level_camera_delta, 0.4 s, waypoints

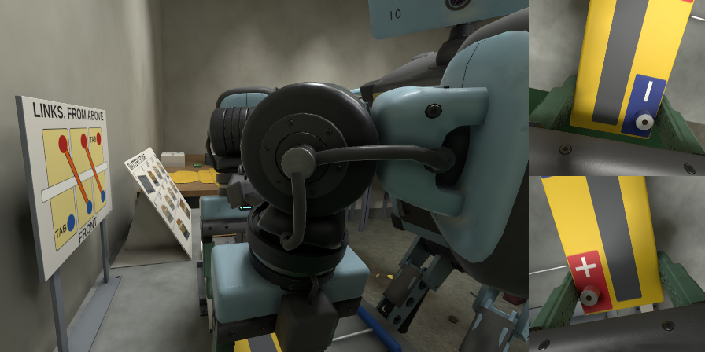R -19 210 308, 7 98 -20, -95 0 -30, 77. L 17 210 193, -6 98 20, 95 0 30, 77. Base. Camera 352, 1 19 98, 100 -5 0

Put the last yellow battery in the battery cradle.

R500488500500500500490 L500489500500500500490 B500500500
